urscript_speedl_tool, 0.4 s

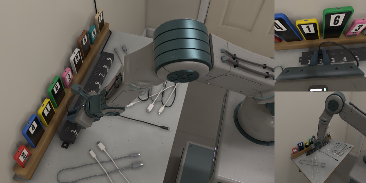R -225 831 498, -68 70 21, 30 0 96, 15. Base. Camera 891, 0 81 58, 100 1 0

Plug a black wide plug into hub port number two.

speedl(in_tool([-0.005, 0.011, -0.003, 0.00, 0.00, 0.00]), a=5)
rq_move(254)
set_base([0.000, 0.000, 0.003])
